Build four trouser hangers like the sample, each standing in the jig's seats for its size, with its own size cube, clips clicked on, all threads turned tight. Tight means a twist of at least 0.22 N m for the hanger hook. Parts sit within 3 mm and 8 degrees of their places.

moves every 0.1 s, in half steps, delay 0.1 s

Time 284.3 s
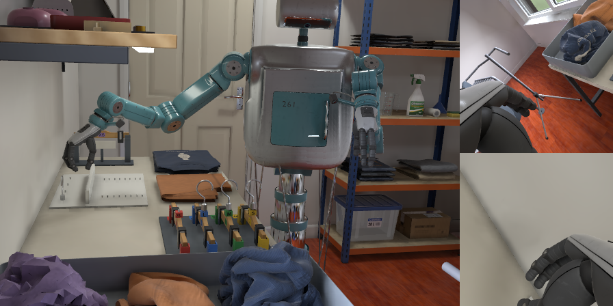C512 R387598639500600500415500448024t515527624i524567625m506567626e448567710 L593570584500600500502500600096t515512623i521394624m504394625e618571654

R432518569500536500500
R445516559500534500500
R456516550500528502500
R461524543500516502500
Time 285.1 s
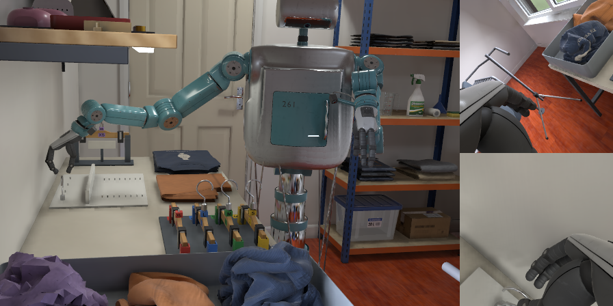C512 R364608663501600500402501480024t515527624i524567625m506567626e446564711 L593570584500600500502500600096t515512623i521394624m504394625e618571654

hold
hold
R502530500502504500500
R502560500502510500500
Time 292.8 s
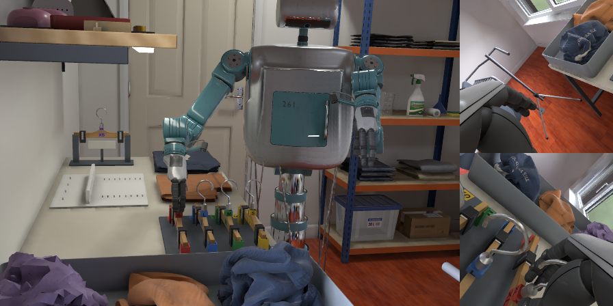C512 R470608581501600500507500400023t515527624i524565626m506565625e467573675 L593570584500600500502500600096t515512623i521394624m504394625e618571654

hold
hold
R500496500
R500474500
R500446500
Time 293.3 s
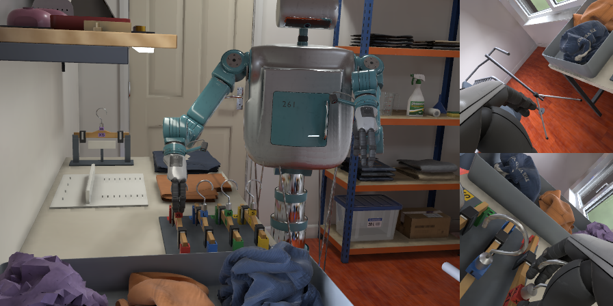C512 R470608581501600500507500400029t515525624i524569626m506569625e467573675 L593570584500600500502500600096t515512623i521394624m504394625e618571654

R500420500
R500406500
R500400500
R500402500
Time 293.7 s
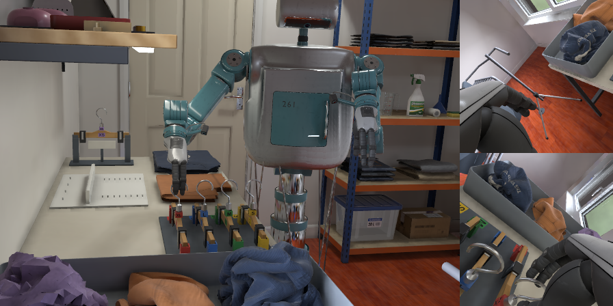C512 R470596581501600499506499400029t515525624i524569626m506569625e464569672 L593570584500600500502500600096t515512623i521394624m504394625e618571654

R498416500
R500436500
R500466500
R500488500
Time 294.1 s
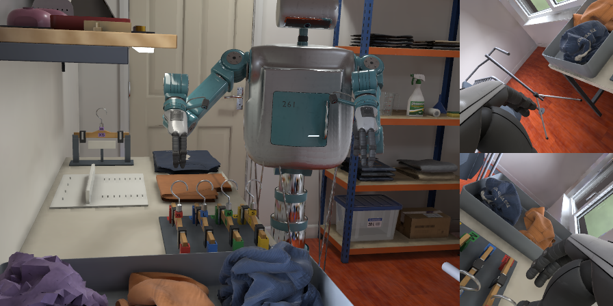C512 R470575581501600499506499400029t515525624i524569626m506569625e462563667 L593570584500600500502500600096t515512623i521394624m504394625e618571654

hold
hold
hold
B502503497
B505507491
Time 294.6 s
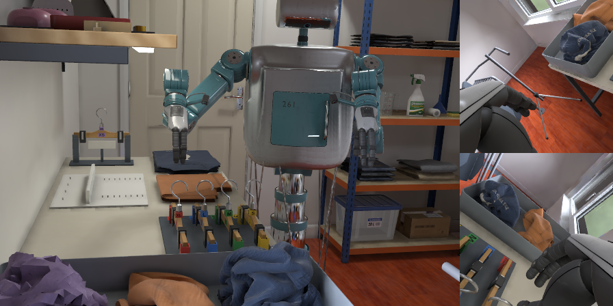C512 R470574581501600500506499400029t515525624i524569626m506569625e462562666 L593570583500600500502500600096t515512623i521394624m504394625e618571654

B508512484
B512517478
B516522471
B519527465
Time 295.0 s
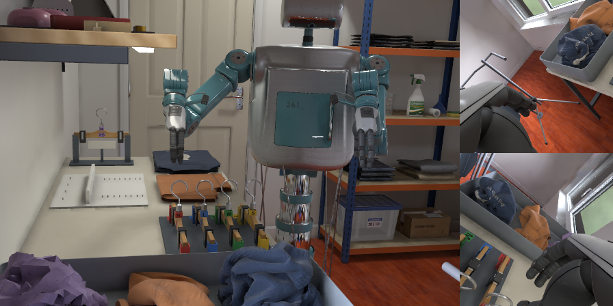C512 R469574582501600499502499400029t515525624i524569626m506569625e465562667 L591570579500600500506500600096t515512623i521394624m504394625e620571648

B522531460
B525534455
B529538449
B532542444
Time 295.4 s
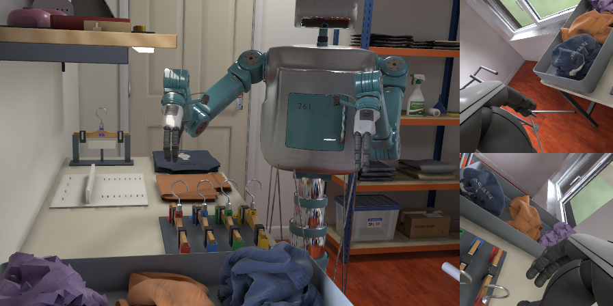C512 R465574585501600499488499401029t515525624i524569626m506569625e472562670 L586570565500600500520500598096t515512623i521394624m504394625e623571632

B534545440
B536548437
B538550433
B540552430
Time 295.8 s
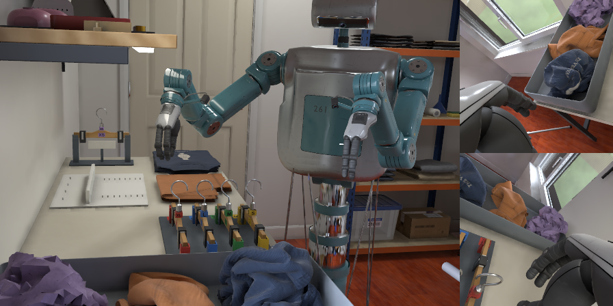C512 R461574589501600499470499405029t515525624i524569626m506569625e483562672 L576570548500600500538500592096t515512623i521394624m504394625e625571607

B542554427
B543556425
B544556424
B545557423
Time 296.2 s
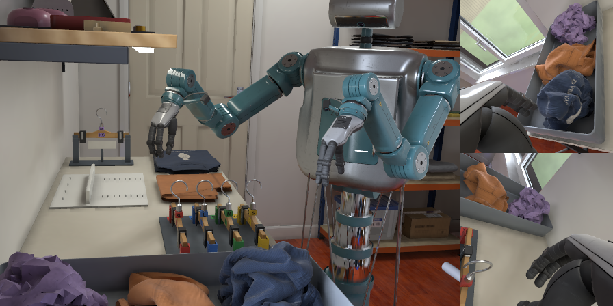C512 R457574596500600499449499414029t515525624i524569626m506569625e497562672 L560570529500600500558500582096t515512623i521394624m504394625e621571577

B545557422
B545557422
B544557424
B543556425
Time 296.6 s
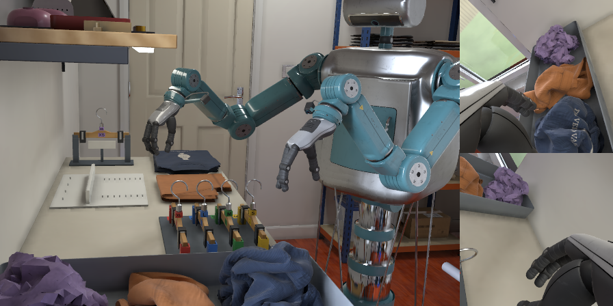C512 R455574604500600499430499428029t515525624i524569626m506569625e511562668 L539570515500600500575500566096t515512623i521394624m504394625e610571547

B542554427
B541553429
B539551432
B537548435
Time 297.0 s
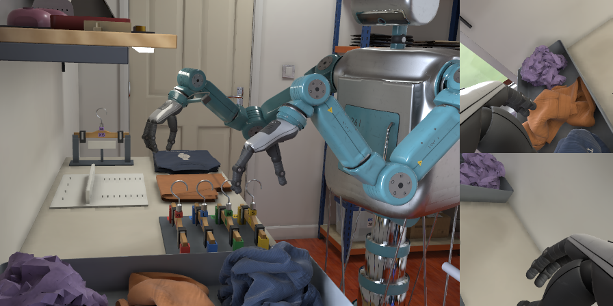C512 R454574612500600499416499446029t515525624i524569626m506569625e523562661 L517570506501600500588499547096t515512623i521394624m504394625e593571521

B535545439
B532543443
B529539448
B526535453
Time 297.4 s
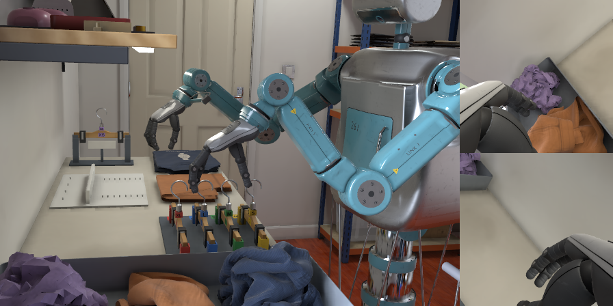C512 R455574618500600499408499462029t515525624i524569626m506569625e532562654 L497570502501600500595499530096t515512623i521394624m504394625e574571503

B523531458
B520528464
B516523470
B513518477
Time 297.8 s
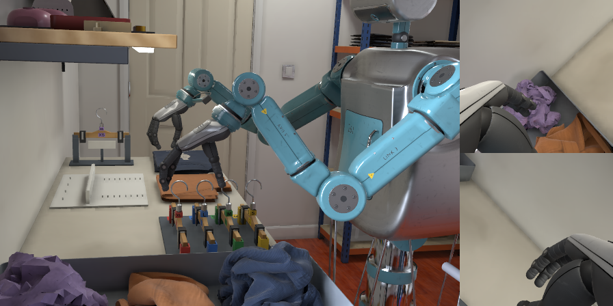C512 R456574622500600499404499473029t515525624i524569626m506569625e538562648 L484570502501600500598499518096t515512623i521394624m504394625e559571493

B509513483
B506509489
hold
hold
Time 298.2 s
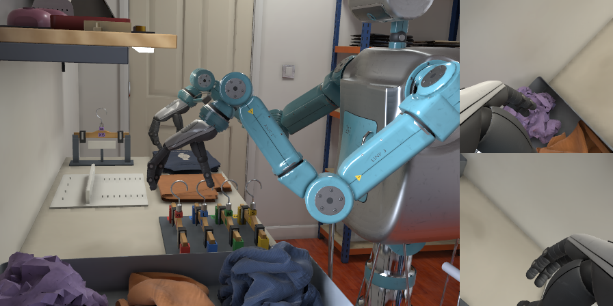C512 R456574623500600499402500478029t515525624i524569626m506569625e540562645 L479570503500600500599500514096t515512623i521394624m504394625e552571489

hold
hold
hold
hold
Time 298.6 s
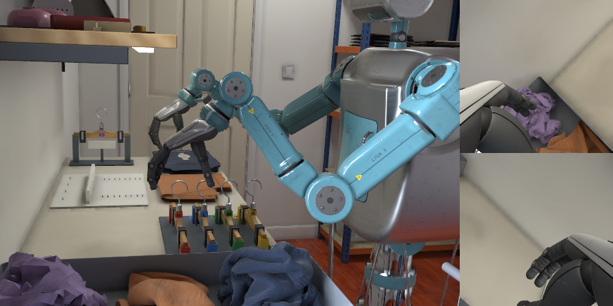C512 R457574623500600499403499478029t515525624i524569626m506569625e540562645 L479570503500600500599500514096t515512623i521394624m504394625e552571489

Lt514491502i501494498m500497500
Lt545464498i502482491m500486497
Lt560434481i504473484m500477494
Lt543413461i504469477m500465485
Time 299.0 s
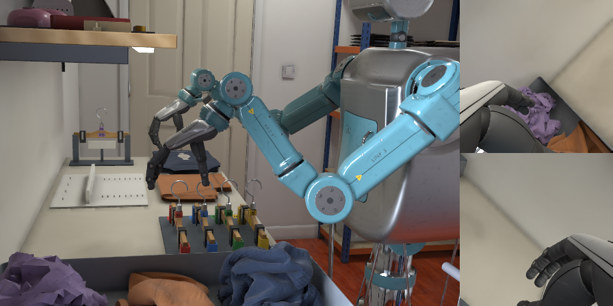C512 R457574623500600499402499478029t515525624i524569626m506569625e540562645 L479570503500600500599500514094t544494625i522385620m504386624e552571489

Lt504416453i503480483m500470483
Lt481443466i502490490m500478484
Lt480473485m500491492
Lt492496500i498506505m500502502
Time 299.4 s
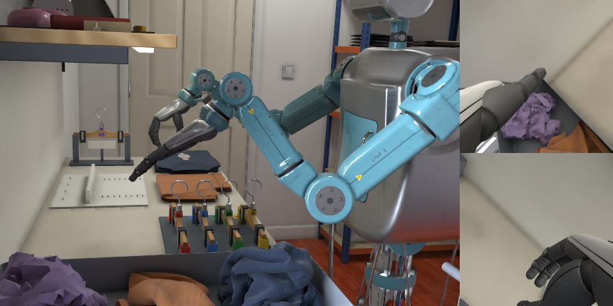C512 R457574623500600499402500478029t515525624i524569626m506569625e540562645 L479570503500600500599500514031t565402577i526362603m504350606e552571489

Lt495511509i492531520m499537520
Lt489525513i490565524m500586510
Lt477538509i494574514m502596474
Lt467545497i499558502m503567453
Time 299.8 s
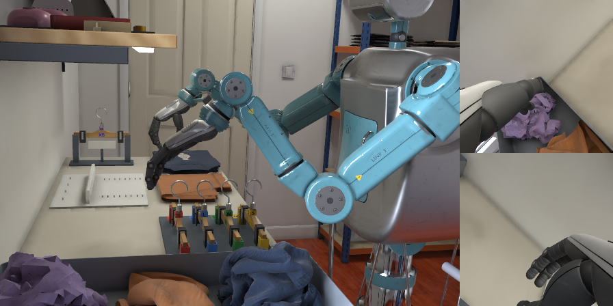C512 R457574623500600499402500478029t515525624i524569626m506569625e540562645 L479570503500600500599500514000t553414587i517406627m503410625e552571489

Lm502526461
Lt485520494
Lt493505496i500505498m500502493
R500500498500498500500t500502500i500497500m500498500 L500502502t498503498i500503499
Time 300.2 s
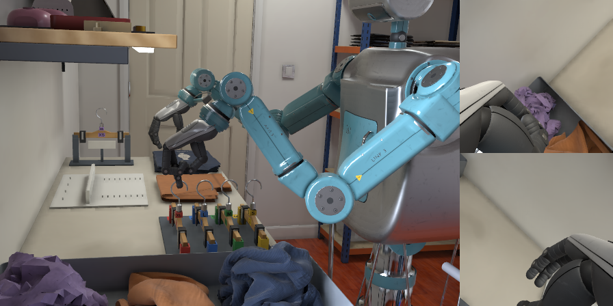C512 R457574623500600499402500478029t515525624i524569626m506569625e540562645 L479570503500600500599500514000t525453582i517449626m506456578e552571489

R504502485502486498500i500498500m500499500 L497510523501510506500t498502499e509508489
R510506468505472495500t501506499i499496499m500497499 L492522549504520514500t498502499i500501500e517514474
R513508458507466495500t501500500i500499500m500499500 L488532568506528517500e519516461
R511508458507464495500t500503499i500497499m500498499 L485538576506532519500e517510456
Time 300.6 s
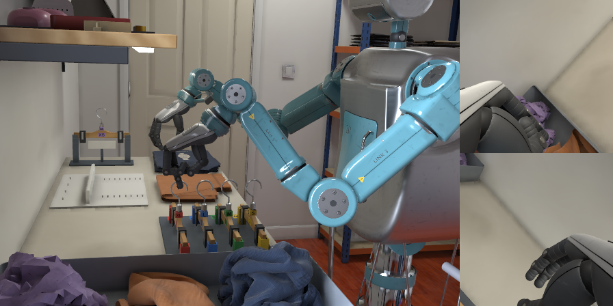C512 R458575619502600502406502465023t515528624i524566625m506567625e539562644 L478573509494600502600506505000t522455581i517451625m506457575e554572487

R509508459507462495500t500499500i501500500m500499500 L486540580507534521500e513506456
R509506459507462495500t500501500i500499500 L488540580507534521500e511504460
R513508456507462493500t500504500i499498500m500498500 L492540580507534521500e510502465
R513506456507464493500t500506499 L496538579509532521500e506496469
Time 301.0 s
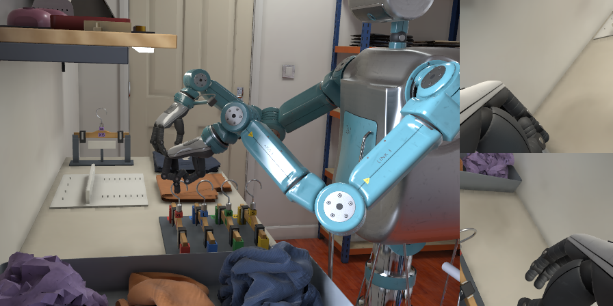C512 R460576611504600508419508442022t516528624i524565625m506566625e536560642 L474581526481598508596520482000t522455580i517452625m506457575e556574478

R513508456507464495500t499498501i500501501m500501501 L498538577509534521500e505496475
R513508458505462495500i501503501 L499538575509534521500e507504491
R515508458505462495500i501502500 L500538566507534521500e510510501
R515506458507464493500t500498500 L502536560507534521500e510508501
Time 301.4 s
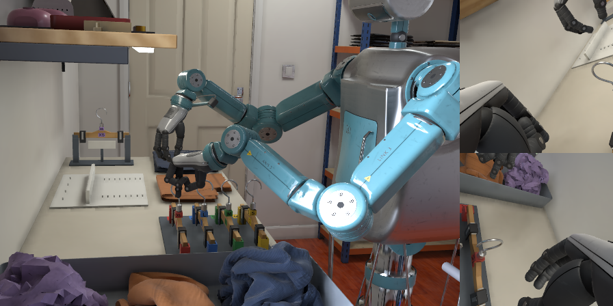C512 R463578602505599515438514423022t515528624i524566626m506566625e533559638 L474589542470594519585535462000t522455580i517452625m506457575e558574474

R517506456507464493500 L502532546507532521500e505502491
R517506458507464495500 L503532538506532519500e500498488
R519508457507462495500 L503550542504522514500e503506508
R519508457507462495500 L506568548503510508500
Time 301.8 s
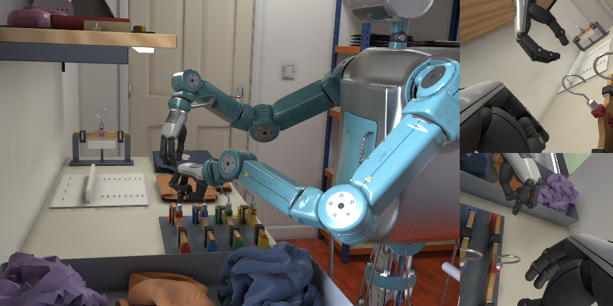C512 R466579593504598521461521410024t515527624i524566625m506567626e529557633 L474596552463588530569548446000t522455580i517452625m506457575e559574473

R519508457507464493500 L507576539
R517506458507464493500 L505568522
R517508458507464495500 L501544508
R515508460505466495500
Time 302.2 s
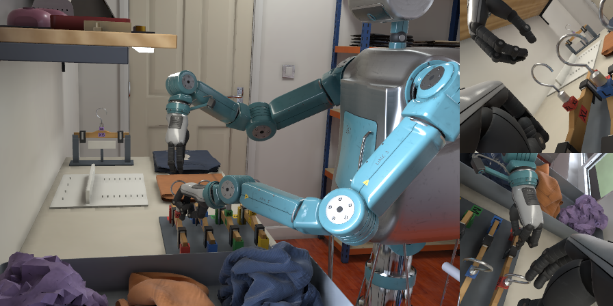C512 R470581584502596527487527405024t515527624i524566625m506567626e526555627 L475610559462587532567550444000t522455580i517452625m506457575e561578480

R511504474504478498500
R505500491502490498500
R500500500
hold
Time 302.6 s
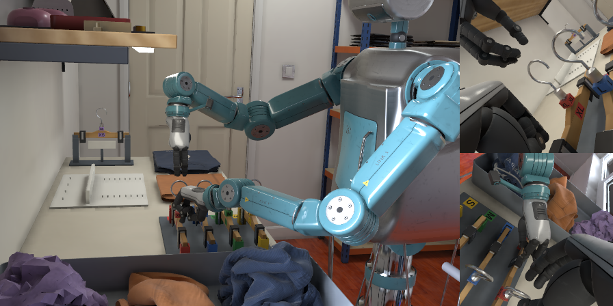C512 R472581580500595530501530405024t515527624i524566625m506567626e524554623 L475611559462587532567550445000t522455580i517452625m506457575e561578480

hold
R500510500 L503526496500502500500
R500520500498496502500 L505546493
R500522500500494502500 L503540494
